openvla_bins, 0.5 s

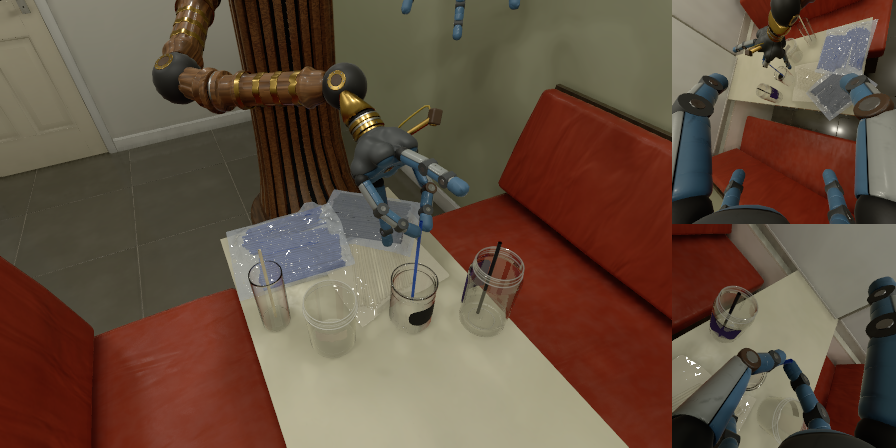R 140 1 673, 44 88 -16, -86 37 -35, 2, tips 0 -10 179, 138 0 164, 0 12 179, -135 0 166. L 262 -469 850, -13 99 -7, -96 -10 28, 195, tips 0 110 179, 110 0 179, 0 -110 179, -110 0 179. Camera 1461, -5 -74 -67

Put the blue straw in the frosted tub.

78 86 75 128 141 140 0 128 128 128 127 128 129 128 127 128 128 128 128 128 128 128 128 128 128 255 128 128 128 128 128 128 128 128 128 128 128 128
